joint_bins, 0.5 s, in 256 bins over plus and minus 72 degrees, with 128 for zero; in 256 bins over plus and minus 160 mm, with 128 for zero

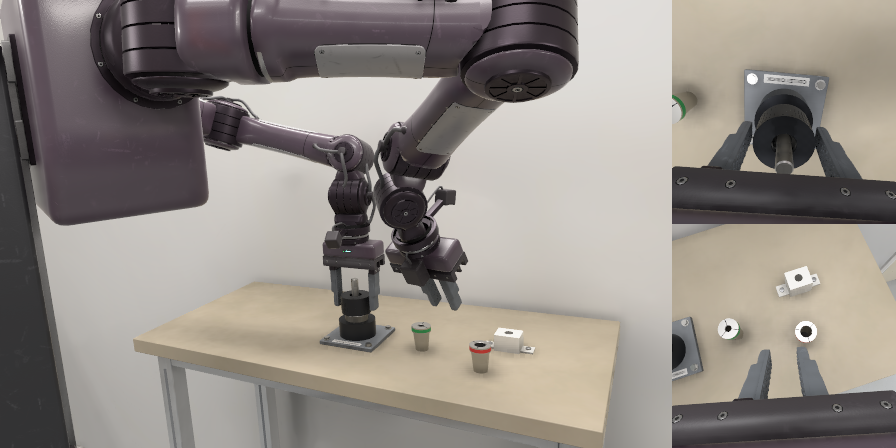R joints 85 44 -112 114 -46 -37 -46, 495 -115 132, 50 12 -86, 24 -97 0, 27. L joints 72 28 -94 85 -76 -15 173, 476 113 76, 0 1 -100, -47 88 1, 67. Torso joints 877. Base. Camera -98 -751 434, 52 83 -19, 84 -54 -7

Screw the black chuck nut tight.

128 128 128 128 128 128 128 62 128 128 128 128 128 128 128 106 128 128 128 128
